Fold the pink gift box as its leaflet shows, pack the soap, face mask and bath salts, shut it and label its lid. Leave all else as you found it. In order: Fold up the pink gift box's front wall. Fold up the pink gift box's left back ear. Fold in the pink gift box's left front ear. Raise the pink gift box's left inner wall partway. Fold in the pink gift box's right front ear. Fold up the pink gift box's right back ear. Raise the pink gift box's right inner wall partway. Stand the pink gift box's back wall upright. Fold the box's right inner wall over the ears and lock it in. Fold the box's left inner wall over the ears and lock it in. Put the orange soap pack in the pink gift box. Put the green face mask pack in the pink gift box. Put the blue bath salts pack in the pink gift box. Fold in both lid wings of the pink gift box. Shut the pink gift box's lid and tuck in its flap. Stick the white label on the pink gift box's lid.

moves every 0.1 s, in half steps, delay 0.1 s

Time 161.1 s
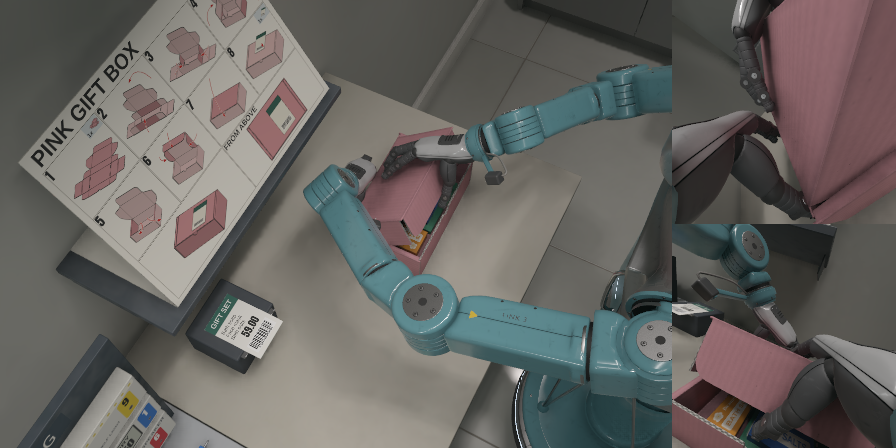C562 R519820434463589472414478546096t515492623i521606624m504606625e616809474 L492832435487599506457500410096t517509623i522395624m504393625e519771352

Lt501498501i502498499
Li502497499
Rt500501501 Lt499498500
Rt500502501 Li501496499
hold
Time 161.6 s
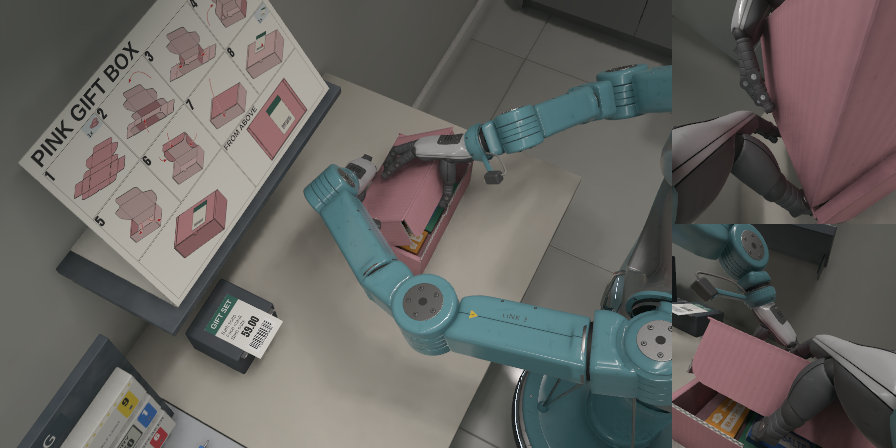C562 R519820434463589472414478546096t516491622i521606624m504606625e616808474 L492832435487599506457500410096t517507623i522395625m504393625e519771352

hold
Li501497499
Lt499500500
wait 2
Lt500503500
Lt500504500
Lt500504500i501499500
Lt500503500
Lt500502500
Li501499500
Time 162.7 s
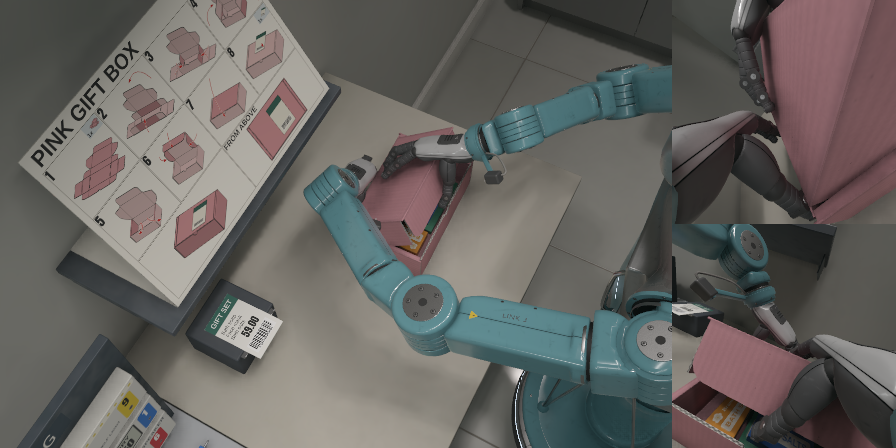C562 R519820434463589472414478546096t516491623i521606624m504606625e616808474 L492832435487599506457500410096t515512623i521394624m504393625e519771352

Rt499502501
hold
hold
hold
Rt500503500
